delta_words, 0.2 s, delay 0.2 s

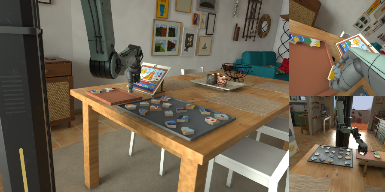R -63 305 1246, 1 100 5, 3 -5 100, 33, tips 20 20 149, 20 90 150, 8 54 76, -14 51 67. Base. Camera 371, 1 27 96, 100 -5 0

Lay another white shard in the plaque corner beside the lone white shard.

R left 68 down 5 away 82 tipaway 1 ccw 21 tipleft 1 close 15t500511498i501489498m500500500r500500500 B500500500
